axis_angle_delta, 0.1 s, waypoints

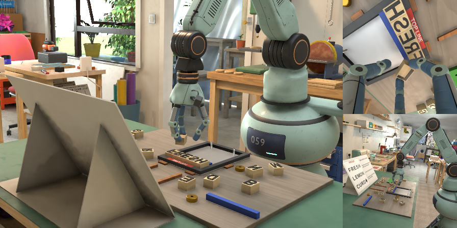R 414 -42 80, 0 0 -100, 51 -86 1, 40, tips 0 -27 146, 24 14 147, -24 14 147. Base. Camera 1264 735 412, -69 -68 -23, -70 71 2

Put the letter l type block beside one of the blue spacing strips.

position: -1.3 0.5 -0.2; rotation: 0.01 0.00 -1.00 14.5; gripper: 2.5; thumb: 0.0 0.1 0.0; index: -0.4 0.0 -0.1; middle: 0.4 -0.1 -0.1
base: 0.0 0.0 0.0
